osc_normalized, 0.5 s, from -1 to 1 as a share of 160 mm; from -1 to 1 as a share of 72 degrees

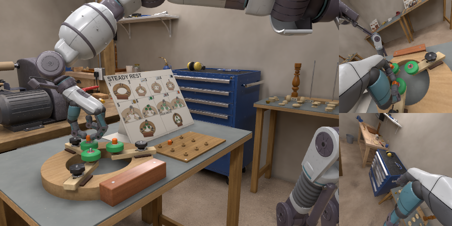R 599 53 573, 0 0 -100, 100 0 0, 119, tips 21 -14 152, 30 130 154, 6 130 155. L -85 874 92, 1 1 -100, 17 99 1, 3, tips 24 -40 133, 27 -72 136, 9 -56 80. Base. Camera -887 663 373, 97 -5 -24, -5 -100 0

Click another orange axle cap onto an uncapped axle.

[0.000, 0.000, 0.000, 0.000, 0.000, 0.000, -1.00, 0.000, 0.000, 0.000, 0.000, 0.000, 0.000, 0.000, 0.000, 0.000, 0.001, -0.002, -0.049, 0.000, 0.000, 0.000, 1.00, 0.001, -0.038, -0.010, 0.002, 0.037, -0.013, 0.000, 0.000, -0.005, 0.000, 0.000, 0.000]
